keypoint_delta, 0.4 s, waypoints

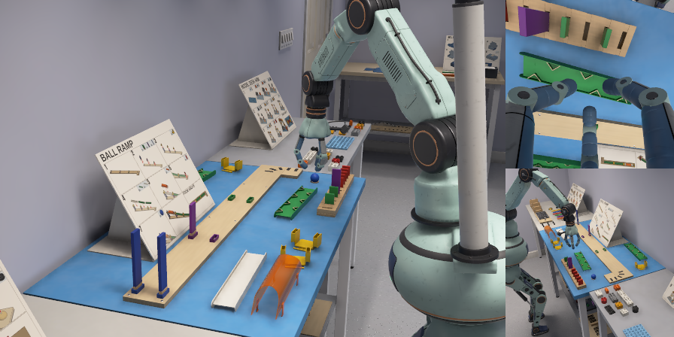R 195 541 1774, 0 100 -1, -57 -1 -82, 35, tips 0 -26 146, 22 13 147, -22 12 147. Base. Camera 679, 0 30 95, 100 -2 0

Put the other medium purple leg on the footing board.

R580506561485500505517501500t500500500i500500500m500501500 B500500500
